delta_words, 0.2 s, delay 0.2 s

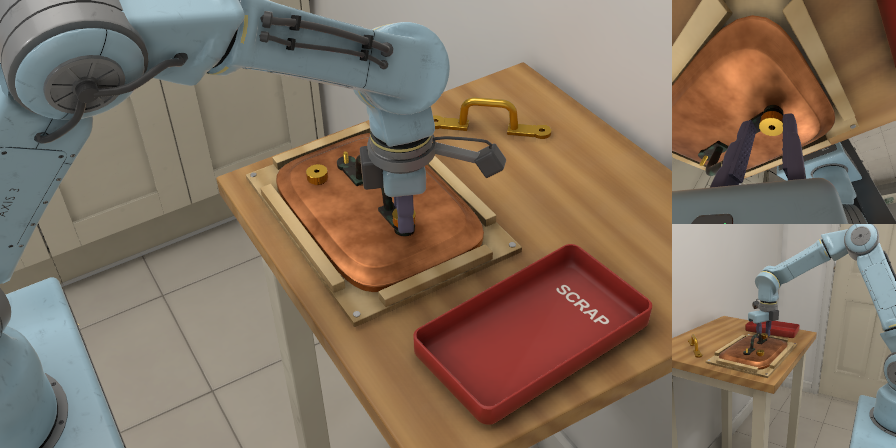R 21 655 730, 0 100 0, 6 0 -100, 33. Camera 709, -6 67 74, 100 8 0

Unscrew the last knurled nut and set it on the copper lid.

R up 10 near 3 tipaway 0
